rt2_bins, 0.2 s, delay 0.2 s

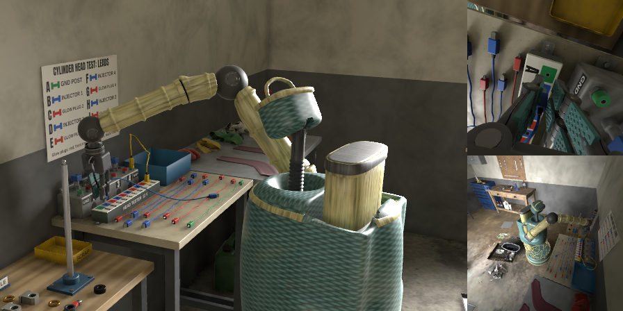R 721 125 897, 3 -17 -99, 98 21 0, 15. Base. Camera -654 1433 1561, 52 -81 -27, -84 -55 2

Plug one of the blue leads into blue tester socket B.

0 128 125 123 126 127 127 255 128 128 128
